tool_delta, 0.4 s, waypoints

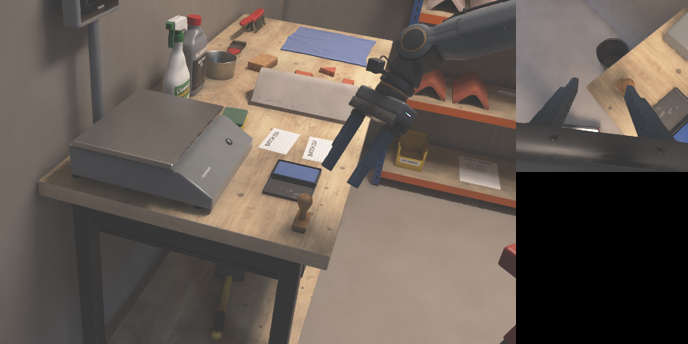R 217 553 948, -45 82 -36, -45 13 88, 76. Camera 1606, 5 51 86, 100 -10 0

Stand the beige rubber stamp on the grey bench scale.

R485547530466503522500
